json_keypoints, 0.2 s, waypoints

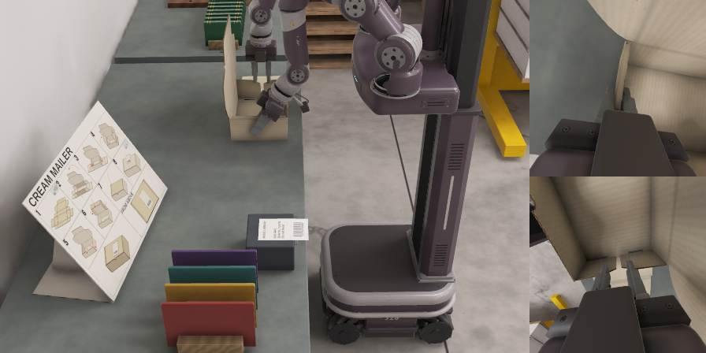R 422 -147 80, 1 0 -100, 100 -4 1, 31. L 439 93 41, 55 1 -83, -2 -100 -3, 15. Base. Camera 357 1808 1103, 3 -81 -58, -100 -1 -3
{"right": {"points": [421.8, -147.0, 200.2, 396.7, -146.2, 80.1, 448.1, -148.1, 80.4]}, "left": {"points": [372.1, 91.2, 141.0, 438.2, 75.1, 40.5, 438.9, 110.4, 41.6]}, "base": [0.0, 0.0, 0.000]}

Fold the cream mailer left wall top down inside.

{"right": {"points": [420.5, -147.5, 190.7, 392.6, -146.5, 70.8, 447.4, -148.6, 70.6]}, "left": {"points": [372.9, 91.5, 142.8, 439.9, 83.3, 43.1, 440.3, 103.6, 43.7]}, "base": [0.0, 0.1, 0.000]}
